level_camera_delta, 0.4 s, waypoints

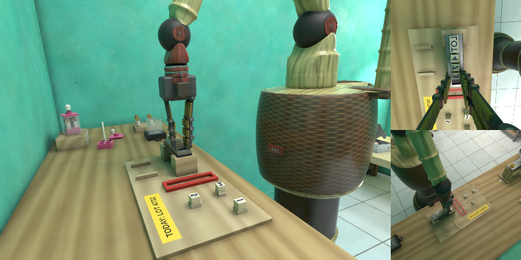R -50 195 628, 0 100 0, 92 0 38, 26. Camera 295, -1 26 97, 100 4 0

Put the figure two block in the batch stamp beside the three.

R500495500499500500508
